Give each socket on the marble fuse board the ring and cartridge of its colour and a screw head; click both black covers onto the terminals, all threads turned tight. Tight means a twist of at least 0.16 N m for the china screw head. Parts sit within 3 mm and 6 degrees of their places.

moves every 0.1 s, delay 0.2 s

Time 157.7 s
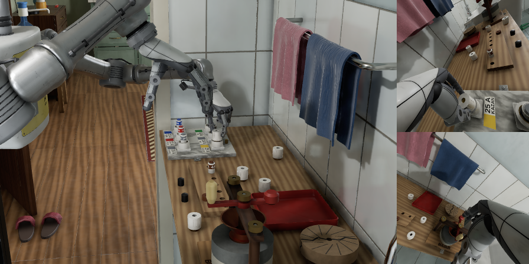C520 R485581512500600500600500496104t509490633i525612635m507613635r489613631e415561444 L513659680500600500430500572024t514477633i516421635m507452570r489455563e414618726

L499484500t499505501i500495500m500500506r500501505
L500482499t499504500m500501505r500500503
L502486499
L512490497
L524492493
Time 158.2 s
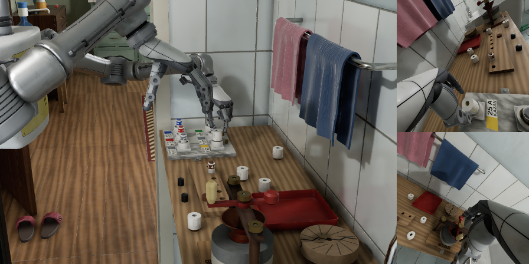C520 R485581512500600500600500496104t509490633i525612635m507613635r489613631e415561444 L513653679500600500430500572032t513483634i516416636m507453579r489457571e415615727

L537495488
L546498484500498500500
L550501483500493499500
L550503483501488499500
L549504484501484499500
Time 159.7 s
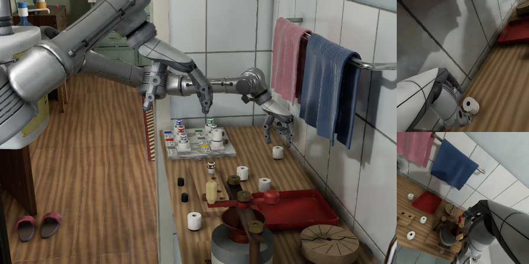C520 R485581511500600500600500496104t509490633i525612635m507613635r489613631e415560444 L565662664499600500407500538032t513483634i516416636m507453580r489457571e456616688

hold
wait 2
L498499501
hold
hold
L499504501t500498500i500501500
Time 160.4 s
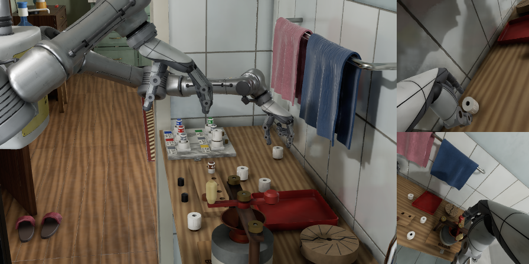C520 R485581511500600500600500496104t509490633i525612635m507613635r489613631e415560444 L565663664500600500407500538032t513483634i516416636m507453580r489457571e455616687

L499510501t501495501i500505500
L498511500i500506500
L498510500t500496500i500506500
L499506501t501495500i500506500
L499503501t501495500i500506500
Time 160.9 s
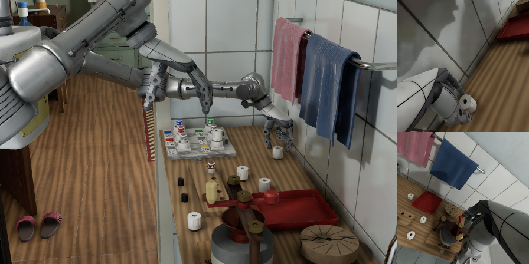C520 R485581511500600500600500496104t509490633i525612635m507613635r489613631e415560444 L565667664500600500407500538025t514478635i516421636m507453580r489457571e455617687

Lt501495500i500507500
Lt501495500i500507500
Lt500496499i500505499
Lt501488497i502511497m500500498r500500498
Lt502481495i503518494m500500496r500500497
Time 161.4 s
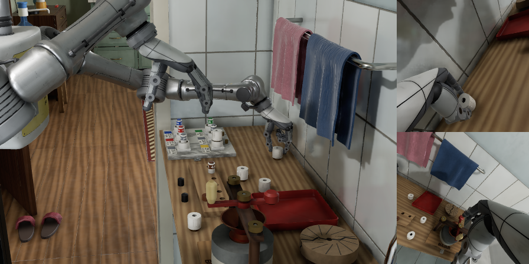C520 R485581511500600500600500496104t509490633i525612635m507613635r489613631e415560444 L565669664500600500407500538017t514474635i516427636m507453580r489457571e455618686

Lt502479494i503520493r500500497
L499497500t502478494i503521493m500500497r500500497
L498489500t502478494i503520494m500500497r500500497
L498480500t502478494m500500497r500500497
L495475503t502478494m500500497r500499497
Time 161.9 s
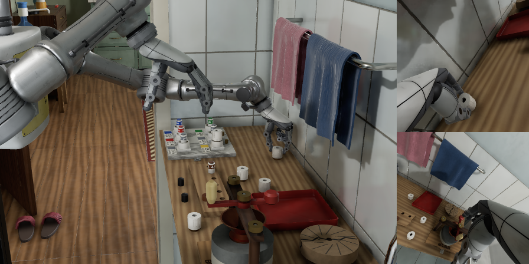C520 R485581511500600500600500496104t509490633i525612635m507613635r489613631e415561444 L565668664500600500407500538015t515472634i516429635m507453575r489457567e455618686

L490474506t502479494m500500497r500499497
L479476513t502479494m500500497r500499497
L469478520t502479494m500500497
L461479526500497500500t502479494m500499498r500499498
L457479529499494500500t502479494m500499498
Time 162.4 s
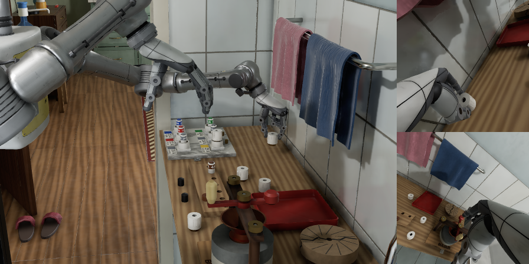C520 R485581511500600500600500496104t509490633i525612635m507613635r489613631e415560444 L559656668500600500407500538015t515472634i516428636m507453570r489455562e452616694

L455482530499489501500t501479494m500499499r500498499e465500537
L455485529500486501500t501479494
L454488530500484501500t501479494
L454492530499483501500t501479494
L454494530499483501500t501479494
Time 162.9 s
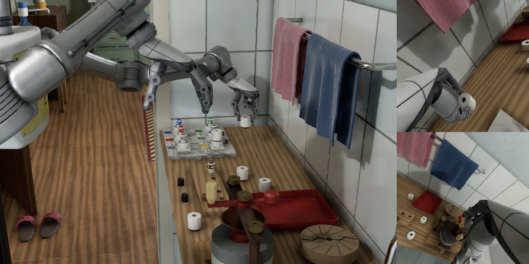C520 R485581511500600500600500496104t509490633i525612635m507613635r489613631e415561444 L535646683501600500402501520016t515472634i516428636m507452568r489453560e432618715

L456496529500485501500t501479494
L463499525500488501500t501479494
L471503519500491502500t501479494
L482506511t501479494
L492509505500498501500t501479494i504521493
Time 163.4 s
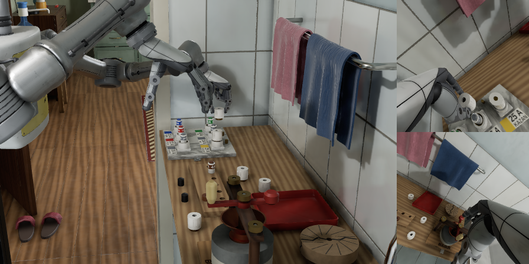C520 R485581512500600500600500496104t509490633i525612635m507613635r489613631e415561444 L513644698501600500400501493016t515472634i516428636m507452568r489453560e410618728

L497510502t501479494
L498509500t501479494
Lt501479494
L499501500t501479494
Lt501479494
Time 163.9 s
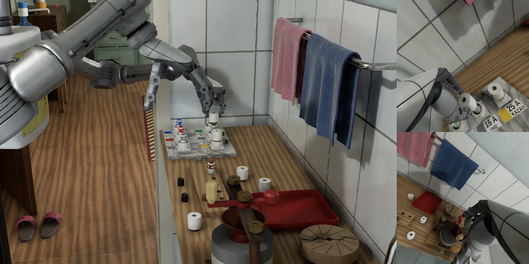C520 R485581512500600500600500496104t509490633i525612635m507613635r489613631e416561444 L510649700500600500400500490016t515472634i517429636m507452568r489453560e404619729

Lt501479494
Lt501479494
Lt501479494
L499498499t501479494
Lt501479494
Lt501479494
Lt502479494
Lt502479494
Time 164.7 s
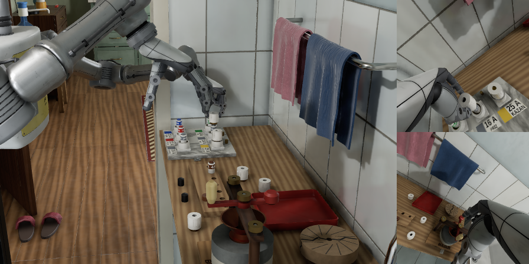C520 R485581512500600500600500496104t509490633i525612635m507613635r489613631e416561444 L510649700500600500400500490016t515472634i517429636m507452568r489453560e404620729

Lt502479494
Lt502479494
L499499500t502479494
L499500501t502479494
L499502501t502479494
L499504500t502479494
L499504499t502479494
L499504499t502479494
L499504500t502479494
L499504500t502479494
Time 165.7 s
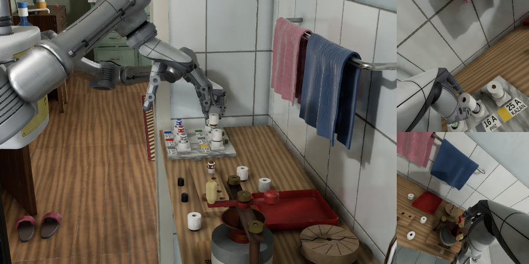C520 R485581512500600500600500496104t509490633i525612635m507613635r489613631e416561444 L510651700500600500400500490016t515472634i517429636m507452568r489453560e404621729

L499504500t502479494
L499504500t502479494
L499505500t503479494
L499505500t503479494
L499504499
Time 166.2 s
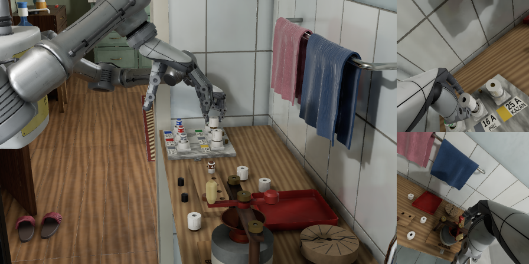C520 R485581512500600500600500496104t509490633i525612635m507613635r489613631e416561444 L510653700500600500400500490016t515472634i517429636m507452568r489453560e403622729

L499504499
L499504500
L499504500
L499504500
L499503500
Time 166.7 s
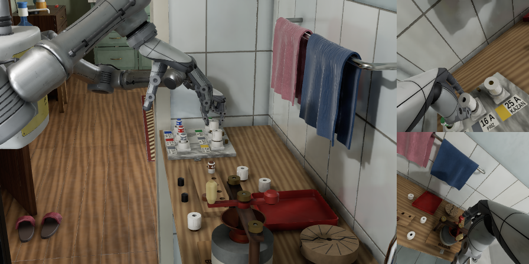C520 R485581512500600500600500496104t509490633i525612635m507613635r489613631e416561444 L510656700500600500400500490016t515472634i517428636m507452568r489453560e403623728

hold
hold
hold
L508499499t502489498i501510498
L516497500t500499500i500500501
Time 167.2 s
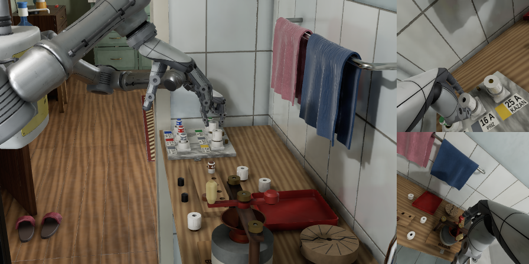C520 R485581512500600500600500496104t509490633i525612635m507613635r489613631e416561444 L510658700500600500401500490016t515472634i517429635m507452568r489453560e403624728

L517497508t501497500i500496501
L515498518t502492499
L518499519i500496500
L521499512t502489499
L511498493t500498499i500495500m500500501
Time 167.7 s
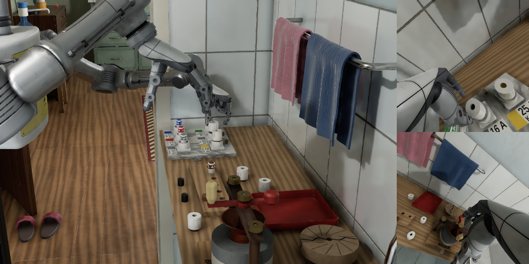C520 R485581512500600500600500496104t509490633i525612635m507613635r489613631e416561444 L517657705499600500400499490026t513482635i517428636m507452568r489453560e407623727

L498498475i500495500m500501506r500502505
L492498468i499496500
L489499467t498510502m499500507r500501506
L481501475t497516503m499500506r500501506
L478501487t497517502m500500505r500501505
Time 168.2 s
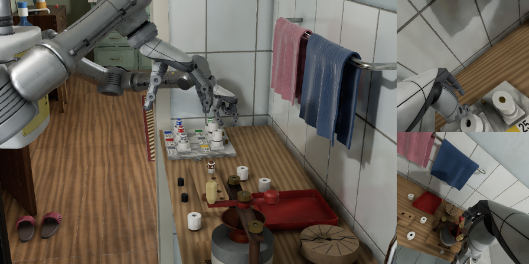C520 R485581512500600500600500496104t509490633i525612635m507613635r489613631e415561444 L521657698500600500400500490011t516465632i517422636m507453574r489455565e412624724

L488500507t499507500
L500500525t500499500m500500502r500501502
L505500531t501496500
L508499532t502489500
L516500525t503483499
